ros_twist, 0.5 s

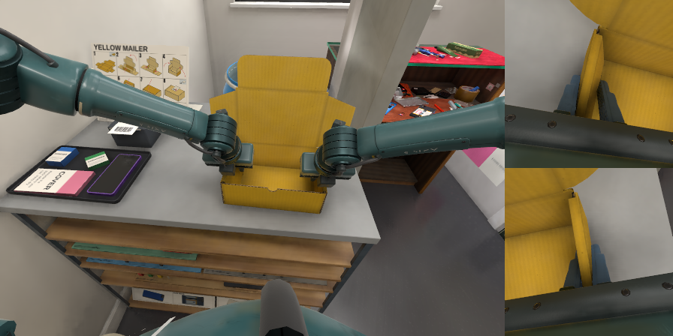R 541 -122 879, 51 -2 -86, 0 -100 3, 9. L 549 99 889, 52 -1 -85, -1 -100 1, 26. Base. Head 6 43. Camera 110 8 1297, 73 7 -68, 10 -100 0

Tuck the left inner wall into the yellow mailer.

right_twist: {linear: {x: 0.000, y: 0.000, z: 0.000}, angular: {x: 0.00, y: 0.00, z: 0.00}}
right_gripper: {position: 0.004}
left_twist: {linear: {x: -0.001, y: 0.018, z: 0.003}, angular: {x: 0.01, y: 0.01, z: -0.01}}
left_gripper: {position: 0.012}
cmd_vel: {linear: {x: 0.000, y: 0.000}, angular: {z: 0.000}}
head: {pan: 0.00, tilt: 0.00}
